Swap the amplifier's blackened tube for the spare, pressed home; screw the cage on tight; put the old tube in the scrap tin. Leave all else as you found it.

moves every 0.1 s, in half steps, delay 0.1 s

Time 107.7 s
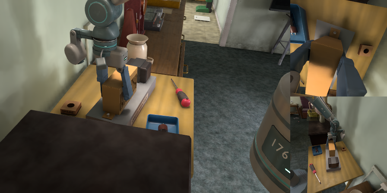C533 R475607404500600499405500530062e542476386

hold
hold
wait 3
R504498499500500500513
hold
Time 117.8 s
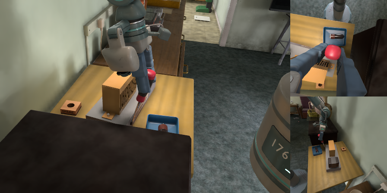C533 R503587383521597493469500405032e555458376

R458492514511500532500
R470494510509500527500
R481494506506500519500
R491496503
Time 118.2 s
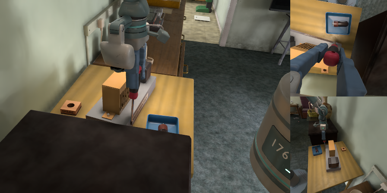C533 R495586386503600499468500405032e560454375

hold
hold
hold
R504494499501498504490
R508492497
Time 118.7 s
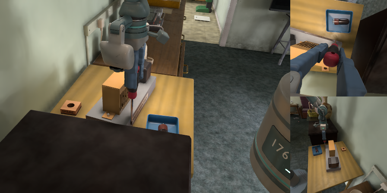C533 R494586386501600500468500405031e560454375

R511486496501490504500
R517480494501478502500
R519470494502462499500
R517462496501448498500
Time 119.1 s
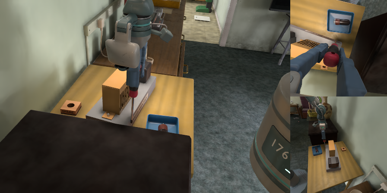C533 R496584385498600500476500403031e563451374

R514458498500436498500
R508456500500428498500
R502460500500424498500
R494468499500424498500
